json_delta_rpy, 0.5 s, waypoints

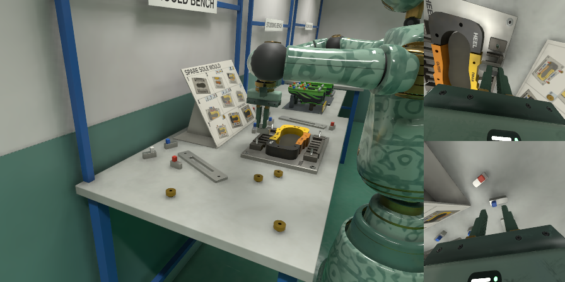R 591 -363 81, 0 0 -100, -24 -97 0, 33. L 482 54 94, 0 0 -100, 100 1 0, 12. Base. Camera 198 1003 409, 42 -83 -37, -89 -46 3

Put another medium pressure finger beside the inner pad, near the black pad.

{"right": {"position": {"x": -0.7, "y": 0.2, "z": -3.8}, "rotation": {"roll": -0.1, "pitch": -0.1, "yaw": -0.1}}, "left": {"position": {"x": -0.7, "y": 0.6, "z": -8.6}, "rotation": {"roll": -0.1, "pitch": -0.1, "yaw": 0.0}, "grip": 0.00}, "base": {"forward": 0.1, "left": 0.0, "turn_left": 0.0}}
